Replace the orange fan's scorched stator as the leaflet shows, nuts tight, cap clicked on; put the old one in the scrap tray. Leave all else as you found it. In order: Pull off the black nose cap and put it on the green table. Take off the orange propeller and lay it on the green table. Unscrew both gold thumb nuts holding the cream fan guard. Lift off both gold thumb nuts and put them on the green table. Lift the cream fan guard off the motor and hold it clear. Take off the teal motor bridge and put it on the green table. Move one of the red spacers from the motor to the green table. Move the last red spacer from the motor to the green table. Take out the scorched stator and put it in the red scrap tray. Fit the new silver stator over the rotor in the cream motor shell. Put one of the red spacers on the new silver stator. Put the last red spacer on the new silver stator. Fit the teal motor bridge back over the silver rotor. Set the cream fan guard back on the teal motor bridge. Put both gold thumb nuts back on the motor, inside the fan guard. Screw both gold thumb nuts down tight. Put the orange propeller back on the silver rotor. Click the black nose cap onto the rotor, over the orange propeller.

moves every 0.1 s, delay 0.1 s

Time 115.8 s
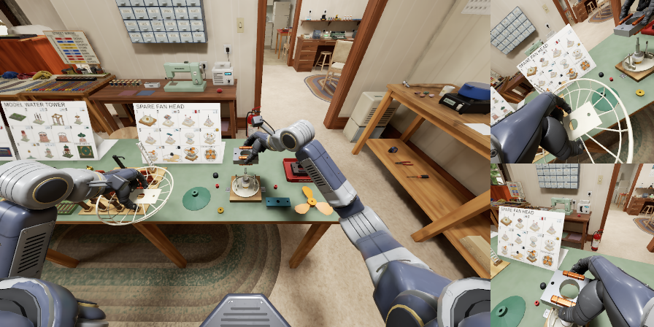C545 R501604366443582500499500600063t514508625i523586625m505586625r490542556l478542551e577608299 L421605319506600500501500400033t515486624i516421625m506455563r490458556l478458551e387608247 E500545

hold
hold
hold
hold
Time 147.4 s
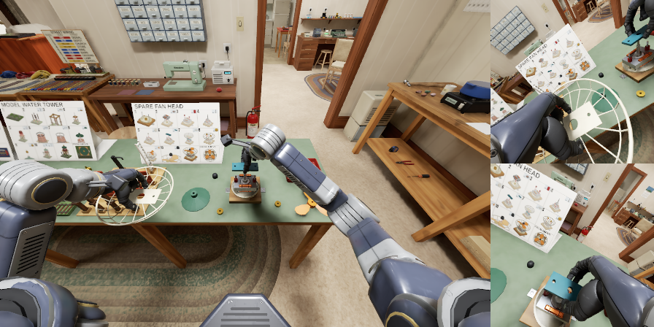C545 R499614359479598500500500600035t515521624i524571625m506571626r490543556l478542550e569604303 L421605318506600500500500400033t515486624i516421625m506455563r490458556l478458551e386608245 E500545

R499513501
R499514501
R499513501
R499508501
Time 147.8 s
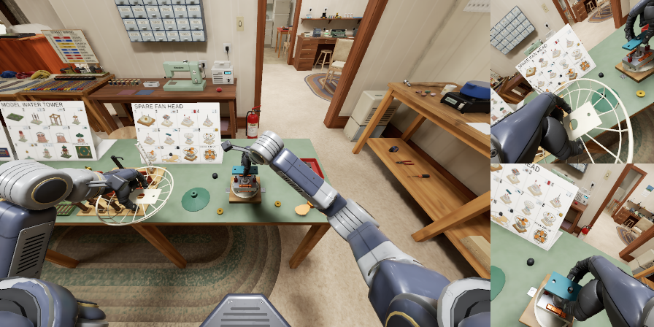C545 R499619359479598500500500600035t515521624i524571625m506571626r490543556l478542550e569607300 L421605318506600500500500400033t515486624i516421625m506455563r490458556l478458551e386608245 E500545

Rt502515497m500492497
hold
hold
R499503501
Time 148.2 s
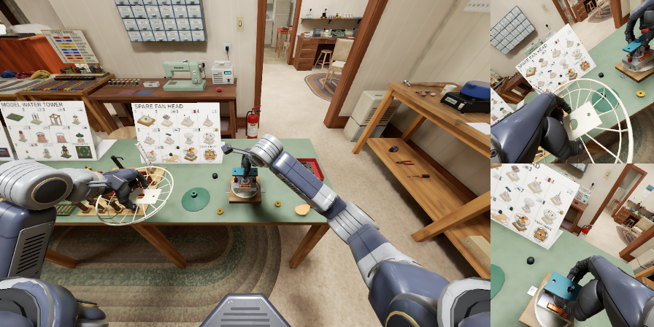C545 R499621359479598500501500600035t515521624i524571625m506571625r490543556l478542550e570608300 L421605318506600500500500400033t515486624i516421625m506455563r490458556l478458551e386608245 E500545

R499505502
R499506502500500499500
R499506501
R499507501
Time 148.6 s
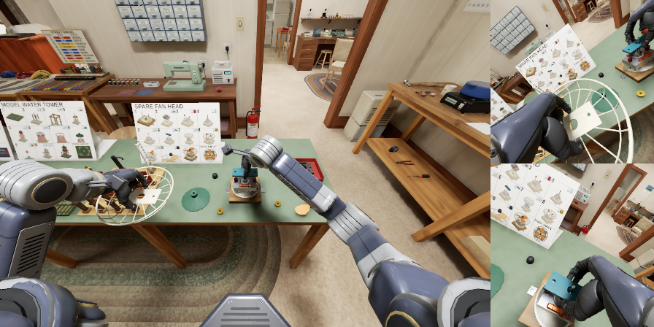C545 R499622359480598500501500600035t515521624i524571625m506571625r490543556l478542550e570608299 L421605318506600500500500400033t515486624i516421625m506455563r490458556l478458551e386608245 E500545

R499507501
R499507501
R499507501
R499506501
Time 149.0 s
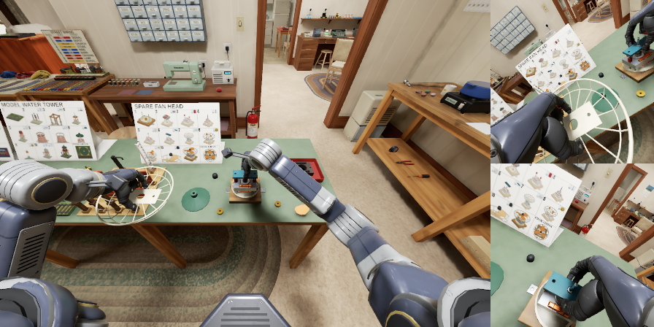C545 R499625359480598500501500600035t515521624i524571625m506571625r490543556l478542550e570610298 L421605318506600500500500400033t515486624i516421625m506455563r490458556l478458551e386608245 E500545

R499505501
hold
R499502501
hold
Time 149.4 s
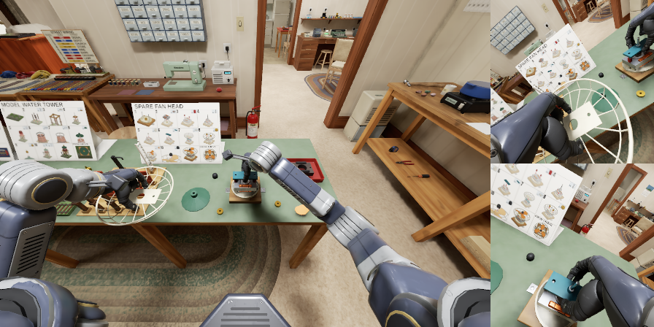C545 R499626359480598500501500600035t515521624i524571625m506571625r490543556l478542550e570611297 L421605318506600500500500400033t515486624i516421625m506455563r490458556l478458551e386608245 E500545

hold
R499505501
R499509501
R499510501
R499509501
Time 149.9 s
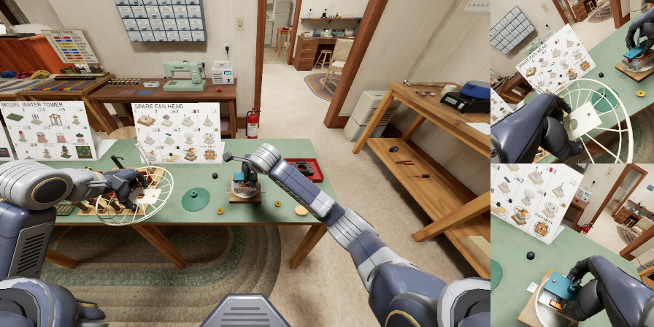C545 R499629359480598500501500600035t515521624i524571625m506571625r490543556l478542550e570611296 L421605318506600500500500400033t515486624i516421625m506455563r490458556l478458551e386608245 E500545

R499506501
hold
hold
R499502501t501511498i499494499m500495499e505499498 L517501511
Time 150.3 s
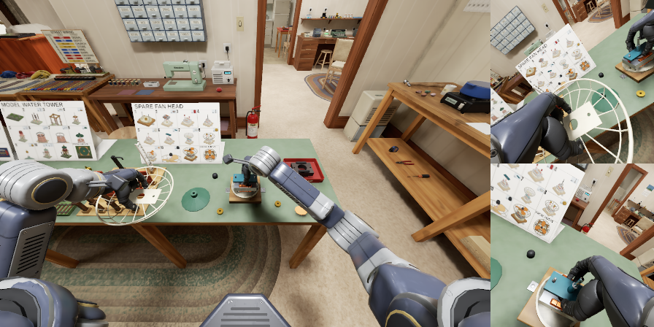C545 R499630359480598500500500600035t515521624i524571625m506571625r490543556l478542550e570613295 L421605318506600500500500400033t515486624i516421625m506455563r490458556l478458551e386608245 E500545

Rt500504500i500498500m500498500 L536501520
Rt500499500i500501500m500501500 L544501524
R499501502t500498500i500502500m500502500 L543501524
Rt500497500i500503500m500503500 L542501523
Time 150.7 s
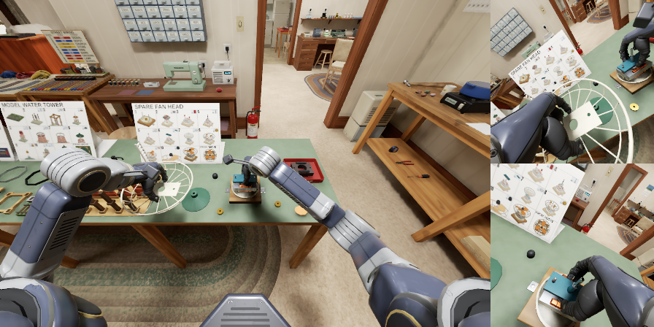C545 R499631359480598500500500600038t515519625i524572625m506572626r490543556l478542550e570612296 L436605326506600499500499400033t515486624i516421625m506455563r490458556l478458551e386605259 E500545

R499498501t500496500i500504500m500504500 L542501523e513484550
R499486501i500505500m500505500r500498504l500498504 L542501523e518483549
R502476501r500499504l500499503 L542500523501499500500e523485547
R515476500r500498507l501498505 L542501523e528486543
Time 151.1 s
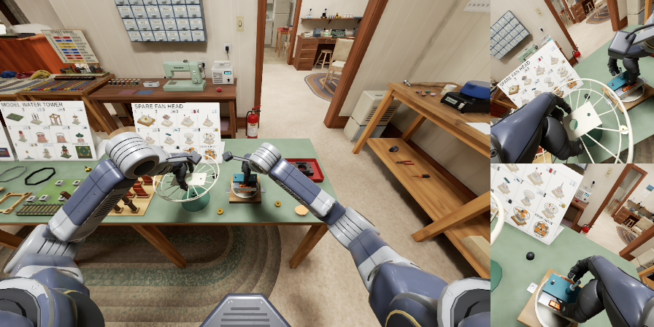C545 R499626359480598501501500600047t515515625i524577625m506577626r490542558l478541553e570611297 L456605336506600499501499400033t515486624i516421625m506455563r490458556l478458551e391598280 E500545

R531482500r500500504l501499502 L542502523e530488539
R542486498500500501500r500501503l500500502 L543504523e532489535
R546488495500500502500r500500502l500500502 L543506523e534490532
R547489493499500503500t500501500r500500502 L542508523e535491528
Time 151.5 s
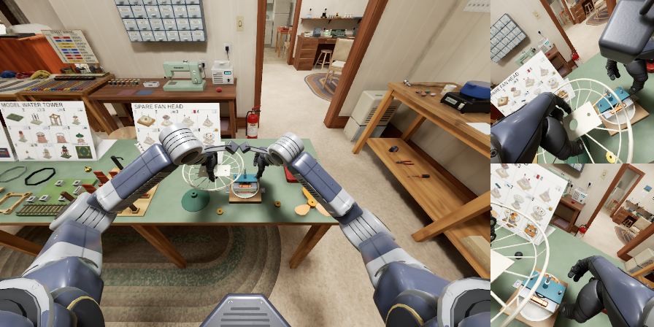C545 R514618358479598501501499600049t515515625i524578625m506578626r490542563l478540556e577609295 L475606346505600500501500400033t515486624i516421625m506455563r490458556l478458551e404593296 E500545

R547489493499499504500l500500502 L541508523e537491525
R547489492500499504500r500499501 L540508523e536492521
R547489491500500503500r500499501l501500501 L537509521e535493517
R547489492499500503500l501500501 L523514513e523499509
